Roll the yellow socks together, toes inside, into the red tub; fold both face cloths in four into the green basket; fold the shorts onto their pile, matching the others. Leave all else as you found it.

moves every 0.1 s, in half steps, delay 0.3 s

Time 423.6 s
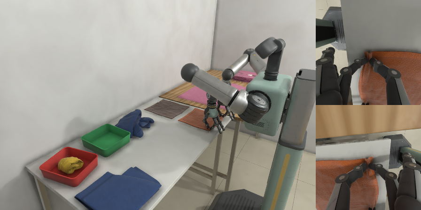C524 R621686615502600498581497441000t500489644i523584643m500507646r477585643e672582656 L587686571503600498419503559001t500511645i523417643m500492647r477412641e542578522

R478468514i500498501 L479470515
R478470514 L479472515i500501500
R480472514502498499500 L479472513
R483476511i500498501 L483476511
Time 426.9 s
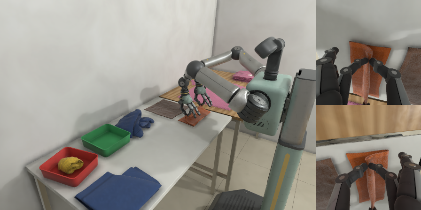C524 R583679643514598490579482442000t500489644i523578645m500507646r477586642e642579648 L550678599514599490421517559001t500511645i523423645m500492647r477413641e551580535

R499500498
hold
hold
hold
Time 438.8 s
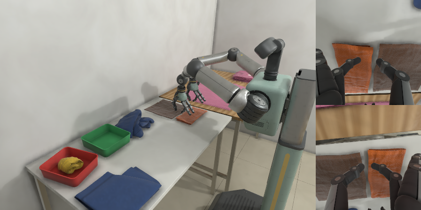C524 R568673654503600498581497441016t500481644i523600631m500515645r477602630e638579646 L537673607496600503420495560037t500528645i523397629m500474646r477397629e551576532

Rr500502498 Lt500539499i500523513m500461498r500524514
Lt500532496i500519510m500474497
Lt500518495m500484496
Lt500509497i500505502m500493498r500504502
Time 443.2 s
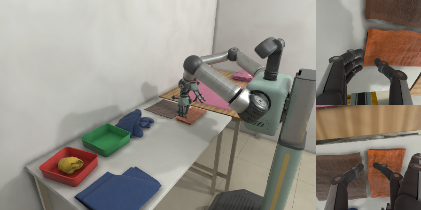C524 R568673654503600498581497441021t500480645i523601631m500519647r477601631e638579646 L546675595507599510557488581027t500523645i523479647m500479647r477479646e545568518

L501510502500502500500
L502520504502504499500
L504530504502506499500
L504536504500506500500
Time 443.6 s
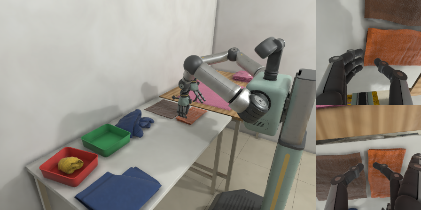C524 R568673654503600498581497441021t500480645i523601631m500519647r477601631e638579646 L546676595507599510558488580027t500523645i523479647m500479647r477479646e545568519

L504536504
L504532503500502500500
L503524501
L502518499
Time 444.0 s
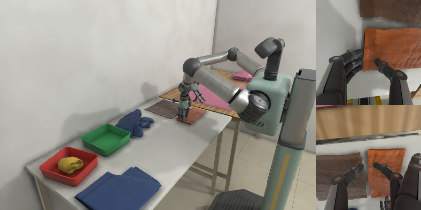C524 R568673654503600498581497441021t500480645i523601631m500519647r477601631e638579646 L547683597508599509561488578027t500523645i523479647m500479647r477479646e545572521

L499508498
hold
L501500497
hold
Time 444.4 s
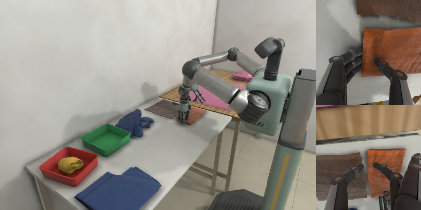C524 R568673654503600498581497441021t500480645i523601631m500519647r477601631e638579646 L547688597508599509562488578027t500523645i523479646m500479646r477479646e544575524

Lt500498500i500501500m500501500r500501500
Lt500495500i500505500m500505500r500504500
Le493514499
Lt500495500i500505500r500504500
Lt500495500i500505500m500505500r500504500
Lt500495500i500505500m500505500r500504501
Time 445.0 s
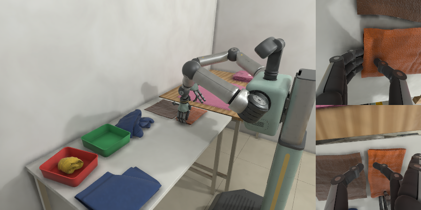C524 R568673654503600498581497441021t500480645i523601631m500519647r477601631e638579646 L547688597508599509562488578021t500521645i523482647m500482646r477482646e544576524

Lt500495500i500505500r500504501
Lt500494500i500505500m500505500r500504500
Lt500494500i500505500m500505500r500506500
Lt500494500i500505500m500505500r500506500
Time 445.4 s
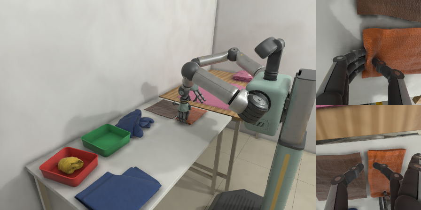C524 R568673654503600498581497441021t500480645i523601631m500519647r477601631e638579646 L547688597508599509562488578013t500517645i523486647m500486647r477485647e543577523

Lt500498499i500505500m500506499r500505500
Li500506500m500507499r500506500
Li500506500m500508499r500506500
Li500506500m500502499r500506500
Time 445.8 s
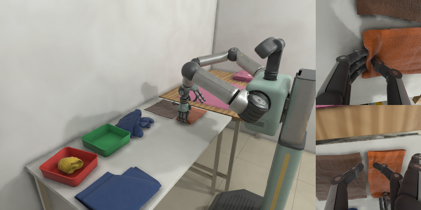C524 R568673654503600498581497441021t500480645i523601631m500519647r477601631e638579646 L547688597508599509562487578009t500515646i523491647m500488648r477491647e543577523

L502500499t500496498i500502499m500503498r500502499
Lt500486495i500506497m500508497r500505497
Lt500477489i500510494m500514494r500510494
Lt500472485i500513493m500517493r500513493
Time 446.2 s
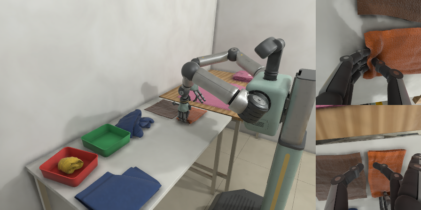C524 R568673654503600498581497441021t500480645i523601631m500519647r477601631e638579646 L547688597508599509562488578009t500517646i523496648m500490648r477496648e543577523

hold
Li500508496
L501500497t500475487r500507497e494514501
hold
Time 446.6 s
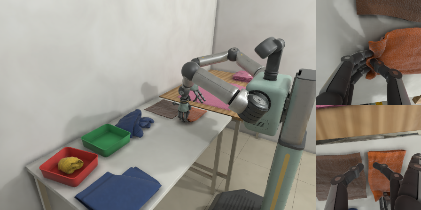C524 R568673654503600498581497441021t500480645i523601631m500519647r477601631e638579646 L547688598508599509562488578005t500513645i523502644m500490647r477501644e543577523

L502502499t500476487
hold
hold
hold
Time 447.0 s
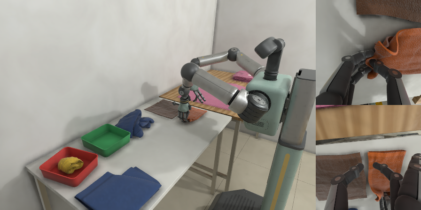C524 R568673654503600498581497441021t500480645i523601631m500519647r477601631e638579646 L548688598508599509562488578005t500511644i523503643m500488648r477503644e543578523

L502502499
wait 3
Li500493501r500493500
hold
Li500492501r500493501
Li500491502r500490502
L501502497i500490502r500490503
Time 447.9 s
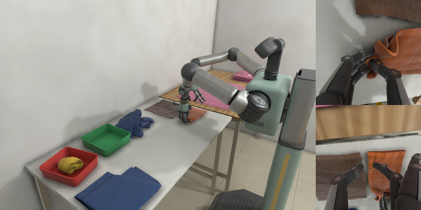C524 R568673654503600498581497441021t500480645i523601631m500519647r477601631e637579646 L548688598508599509562488578002t500508643i523498644m500488648r477498644e543578524

Li500491502r500490502
hold
hold
hold
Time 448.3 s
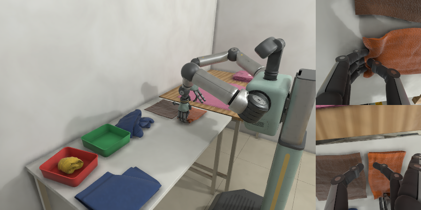C524 R568673654503600498581497441021t500480645i523601631m500519647r477601631e637579646 L548688598508599509562488578001t500506642i523490646m500487649r477490646e543578524

hold
hold
L495492487
L486482473
L475480455
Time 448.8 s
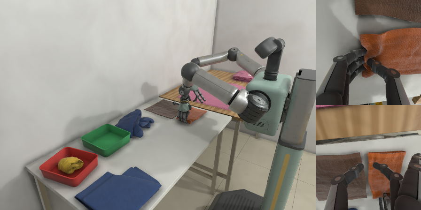C524 R568673654503600498581497441021t500480645i523601631m500519647r477601631e637579646 L548688598508599509562488578001t500505642i523486647m500487649r477485646e543578524

L468484442502498499500
L465490435502496499500
L466496437502496499500e469504439
L465498435e467514436
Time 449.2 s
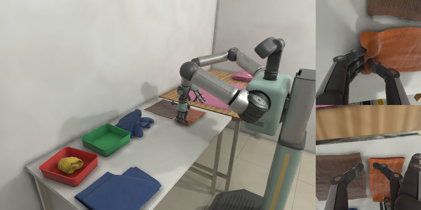C524 R568673654503600498581497441021t500480645i523601631m500519647r477601631e638579646 L543685589508599510561487578001t500505642i523486647m500486649r477485646e539575515

L466498437501498497500e473512438
L464496438e475516437
L464496438500498500500e478518439
L463498436
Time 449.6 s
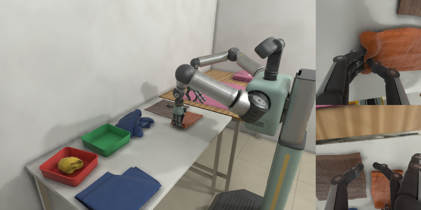C524 R568673654503600498581497441021t500480645i523601631m500519647r477601631e638579646 L536684577509599511559486579001t500504642i523486647m500486649r477485646e534575504

L462498438e485516443
L463498440e485522443
L462500438500498500500e490518445
L461500437e492522444
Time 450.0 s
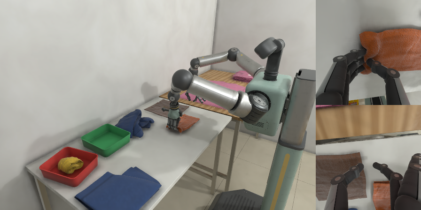C524 R568673654503600498581497441021t500480645i523601631m500519647r477601631e638579646 L527684564509599511558486580001t500504642i523486647m500486649r477485646e529578489

L462498438e493522443
L462498438
L463498440498498501500e500514451
L463498440e499524453
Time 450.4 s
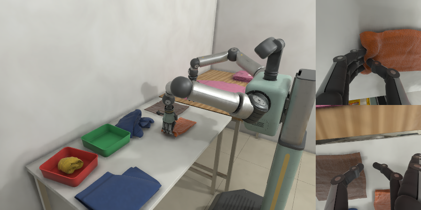C524 R568673654503600498581497441021t500480645i523601631m500519647r477601631e638579646 L519684550509599511558486580001t500504642i523486647m500486649r477485646e527582476

L462500438500498500500e502520454
L463500440e506508459
L463496440
L466490441498498501500
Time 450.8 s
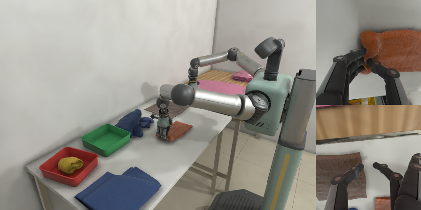C524 R568673654503600498581497441021t500480645i523601631m500519647r477601631e638579646 L509684535509599511557486581001t500504642i523486647m500486649r477485646e527587460

L468480446
L482464469494500505500
L495452489490500507500
L504454504490500507500
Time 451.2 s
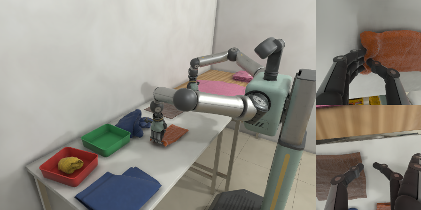C524 R568673654503600498581497441021t500480645i523601631m500519647r477601631e638579646 L501682522508599511556486582001t500504642i523486647m500486649r477485646e529587452

L507466505491500505500e503468523
L505482502e503476519
Le501490511
hold
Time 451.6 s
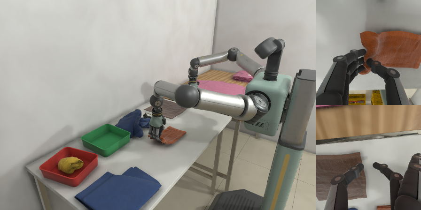C524 R568673654503600498581497441021t500480645i523601631m500519647r477601631e638579646 L500674521504600505557493582000t500504642i523486647m500486649r477485646e530583453

hold
hold
hold
L501498502
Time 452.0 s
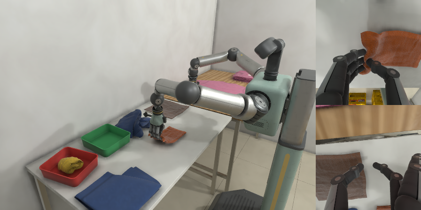C524 R568673654503600498581497441021t500480645i523601631m500519647r477601631e637579646 L500673521504600504557495582000t500504641i523486647m500486649r477485646e531580455

L502498504
hold
hold
hold
L507492505497500504500
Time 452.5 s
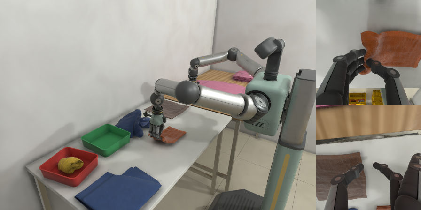C524 R568673654503600498581497441021t500480645i523601631m500519647r477601631e638579646 L500673522504600504557495582000t500504641i523486647m500486649r477485646e530580455

L510486511494500505500
L515478517488500508500
L520474521485502510500
L521474523485502510500
L521476523486502512500e507464559
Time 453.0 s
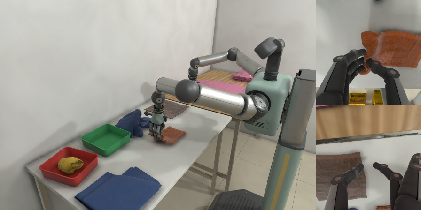C524 R568673654503600498581497441021t500480645i523601631m500519647r477601631e638579646 L501671523501600501557499582000t500504641i523486647m500486649r477485646e531577459

L522480525486500512500e514456567
L522480527485500510500e514462571
L523482529485500510500e518466576
L523486529485500510500e524466578
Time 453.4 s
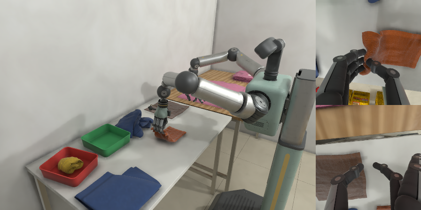C524 R568673654503600498581497441021t500480645i523601631m500519647r477601631e638579646 L505666528492599489557513581000t500503641i523485647m500485649r477485646e532569471

L524488530486500512500e525472579
L524488530486500512500e527478580
L525496532485500510500e532482585
L526504534485500510500e531492588
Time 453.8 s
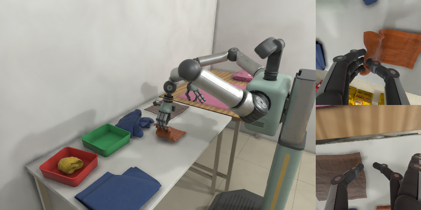C524 R568673654503600498581497441021t500480645i523601631m500519647r477601631e637579646 L509663534486597479556525579000t500503641i523485647m500485649r477485646e536563483

L529512535485500510500e532498589
L530520537487502509500e537504591
L530524537488502511500e535516587
L531526538488502511500e532526585
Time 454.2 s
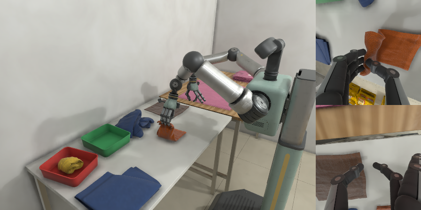C524 R568673654503600498581497441021t500480645i523601631m500519647r477601631e638579646 L515663542477591467553540574000t500502640i523485647m500485650r477485646e544559505

L530530537487502509500e539528586
L528530533488500508500e546526582
L527532531493502508500e540532570
L524534530494502505500
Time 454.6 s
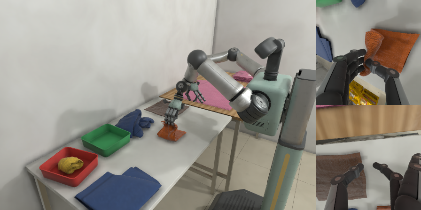C524 R568673654503600498581497441021t500480645i523601631m500519647r477601631e638579646 L521667550471586459551550570000t500502640i523485647m500485650r477485646e550561519

L521534528496502504500
L519530524496502504500
L515524517
L512516510498502501500
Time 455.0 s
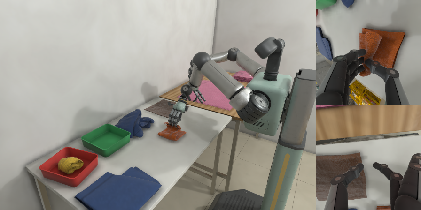C524 R568673654503600498581497441021t500480645i523601631m500519647r477601631e638579646 L527676558465581453549559565000t500501640i523485647m500485650r477485646e560569536

L506506504
hold
hold
hold
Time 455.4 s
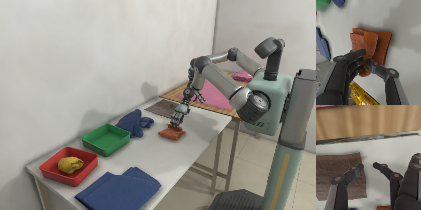C524 R568673654503600498581497441021t500480645i523601631m500519647r477601631e638579646 L530680562463579451549561563000t500501640i523485647m500484650r477485646e562574541

hold
L500500496
L497500495
hold
L500498496
hold
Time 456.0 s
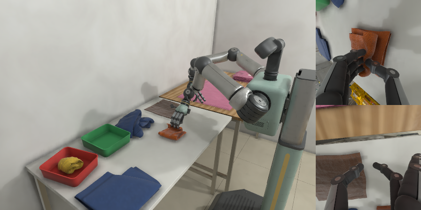C524 R568673654503600498581497441021t500480645i523601631m500519647r477601631e638579646 L530681562463579451549561563000t500501640i523485647m500484650r477485646e562574541

hold
hold
L501502497504498498500
L502506499506498495500
L502508499510500493500
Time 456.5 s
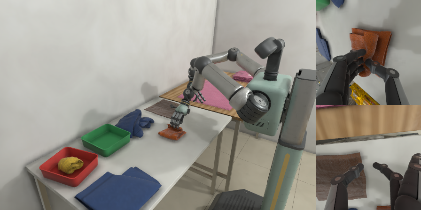C524 R568673654503600498581497441021t500480645i523601631m500519647r477601631e638579646 L529681562463579451549561563000t500501640i523485647m500484650r477485646e562574541

L503508501512502492500
L500506500512500492500
L502506499510500493500
L502504499
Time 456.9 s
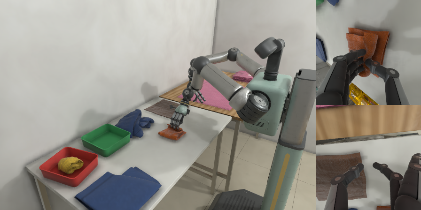C524 R568673654503600498581497441021t500480645i523601631m500519647r477601631e638579646 L530682563467584457551554567000t500501640i523485647m500484650r477485646e558573537

hold
hold
hold
L501498497505500497500t500508503i500502499m500503496r500503500
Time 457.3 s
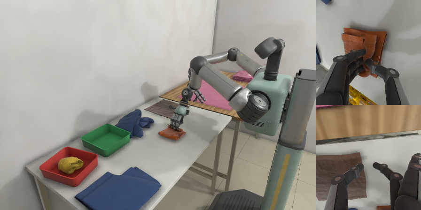C524 R568673654503600498581497441021t500480645i523601631m500519647r477601631e638579646 L530684563470587460553550569000t500501640i523485647m500484650r477485646e555572534

L501498497510500493500t500521506i500498500m500500496r500499500
L500498496512500489500t500528506i500495500m500496495r500495500
L499498498516500487500t500530503i500491500m500491496r500491500
L502498499516500487500t500517501m500491500e461500455
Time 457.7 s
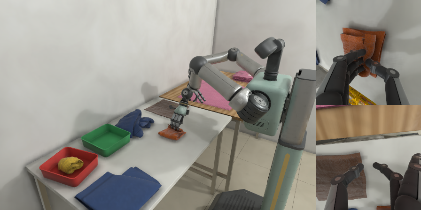C524 R568673654503600498581497441021t500480645i523601631m500519647r477601631e638579646 L530684563471588462553548570002t500504641i523486647m500484649r477485647e555572533

L502496499516500487500t500504500i500495500m500494502e457510450
L501498497516500487500t500496499m500498502
L501498497518500486500t500494499
L502496499517500489500
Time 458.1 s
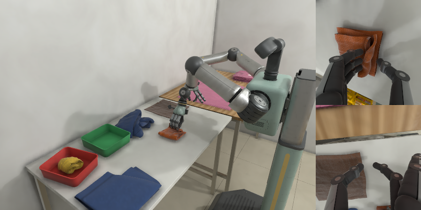C524 R568673654503600498581497441021t500480645i523601631m500519647r477601631e638579646 L530683564481595474558533575037t500531646i523478647m500476646r477477647e545571521

L502498499513500491500e470514459
L502498499512500492500
L499498498508500494500e478518475
L502498499
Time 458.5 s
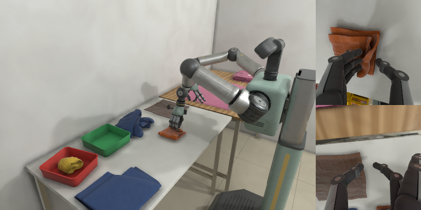C524 R568673654503600498581497441021t500480645i523601631m500519647r477601631e638579646 L530683564488598484560520578033t500526645i523477647m500476646r477477647e540571513

hold
hold
hold
L502498499502500499500
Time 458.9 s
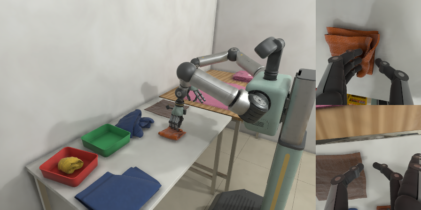C524 R568673654503600498581497441021t500480645i523601631m500519647r477601631e638579646 L530683564492599489560514579032t500526645i523477647m500476646r477477647e536573507

L503498501504500498500
L504498503504500496500
L505498502504500496500
L506498504505500497500
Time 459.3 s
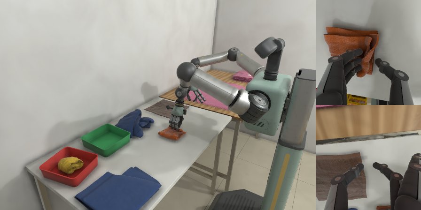C524 R568673654503600498581497441021t500480645i523601631m500519647r477601631e638579646 L531683564492599490560513579032t500526645i523477647m500476646r477477647e536573507

L506500504507500496500
L506500504506500495500
L504498504504500496500
L506496508505500497500
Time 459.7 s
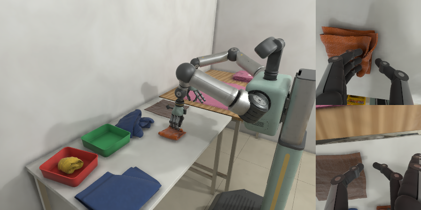C524 R568673654503600498581497441021t500480645i523601631m500519647r477601631e638579646 L532683566495600493561508579032t500526645i523477647m500476646r477477647e535574505

L510498511504500498500
L513498512
L513498513
L513498513
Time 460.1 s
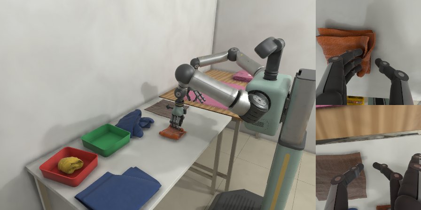C524 R568673654503600498581497441021t500480645i523601631m500519647r477601631e638579646 L533683567498600497561504579032t500526645i523477647m500476646r477477647e534575503

L512498510
L508498507
L505498506
hold
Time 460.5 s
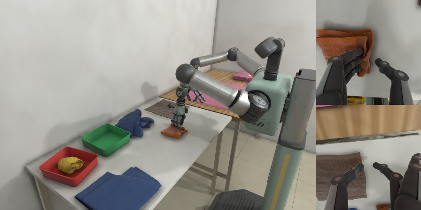C524 R568673654503600498581497441021t500480645i523601631m500519647r477601631e638579646 L535683570498600497561504579032t500526645i523477647m500476646r477477647e534575506

hold
hold
L504494500
L508488503
